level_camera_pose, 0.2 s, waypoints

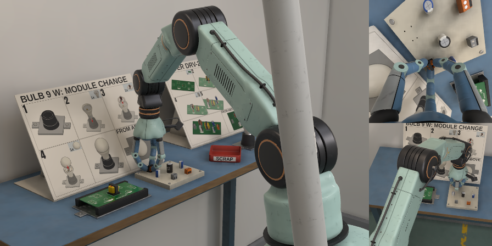R -99 574 1560, 0 100 0, -20 0 -98, 13, tips 0 -15 147, 12 7 146, -13 7 147. Camera 607, 0 27 96, 100 0 0
R475643640500600500480500402013t500500500i500500500m500500500

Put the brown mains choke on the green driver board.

R475641640501600500481500402000t500506497i493496496m509495495
